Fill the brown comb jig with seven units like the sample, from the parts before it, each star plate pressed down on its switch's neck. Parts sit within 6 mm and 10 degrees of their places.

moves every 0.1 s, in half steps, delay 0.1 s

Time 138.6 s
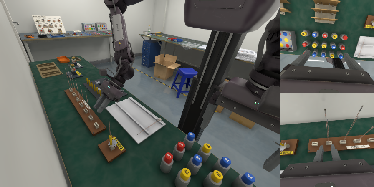C533 R462596363447571454434499576023e474493449 L556558295500600500435500576110e622461277

R568482497527500467500
R569484498531500466500
R574486500532502464500
R578488501534502460500
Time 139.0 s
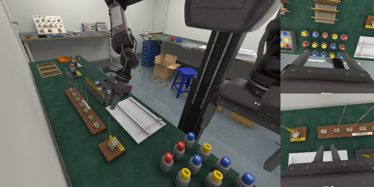C533 R478592362466589470434500575023e474494448 L555558295500600500435500576110e622461277

R585492499537502457500
R588496499538502459500e508510401
R591502499538500459500e509494394
R591506499538500456500e513482390
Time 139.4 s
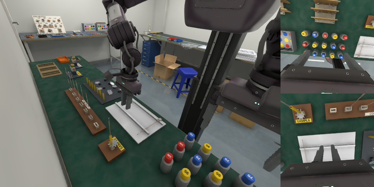C533 R495590362495600495434500575023e475497431 L556558295500600500435500576110e622461277

R589506498538502456500e522482390
R586508498537502457500e535486391
R586508498535500459500e549492394
R585508499534500460500e563502396
